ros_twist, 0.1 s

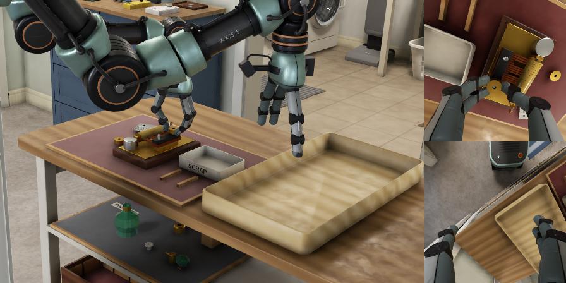R 564 -183 257, 0 1 -100, 0 100 1, 126, tips 0 -75 146, 12 74 147, -12 74 147. L 487 329 78, 0 0 -100, -79 61 1, 17, tips 0 18 145, 12 -17 146, -12 -16 147. Base. Camera 124 -1253 693, 26 89 -37, 96 -27 4

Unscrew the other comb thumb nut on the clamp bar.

right_twist: {linear: {x: 0.000, y: 0.000, z: 0.000}, angular: {x: 0.00, y: 0.00, z: 0.00}}
right_gripper: {position: 0.126}
right_thumb: {thumb_x: 0.000, thumb_y: 0.000, thumb_z: 0.000}
right_index: {index_x: 0.000, index_y: 0.000, index_z: 0.000}
right_middle: {middle_x: 0.000, middle_y: 0.000, middle_z: 0.000}
left_twist: {linear: {x: -0.005, y: -0.002, z: 0.002}, angular: {x: 0.01, y: 0.00, z: 2.09}}
left_gripper: {position: 0.002}
left_thumb: {thumb_x: 0.000, thumb_y: -0.012, thumb_z: -0.001}
left_index: {index_x: 0.000, index_y: 0.009, index_z: 0.001}
left_middle: {middle_x: 0.000, middle_y: 0.000, middle_z: 0.000}
cmd_vel: {linear: {x: 0.000, y: 0.000}, angular: {z: 0.00}}
